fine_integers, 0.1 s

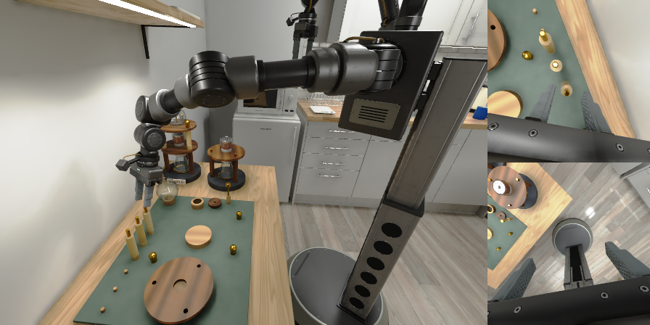R 385 -38 1327, 0 0 -100, 0 -100 0, 110. L 554 643 915, 0 29 -96, 100 -2 0, 42. Base. Camera -37 895 1361, 53 -71 -47, -79 -61 3
38466,-3766,132661,31414,2,-6,11000,55412,64332,91479,-20808,-20417,-3112,4172,0,0,0

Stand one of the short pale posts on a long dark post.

38479,-3777,132655,31417,8,-4,11000,55342,64298,89148,-20814,-20410,-3105,4172,-1,0,-1
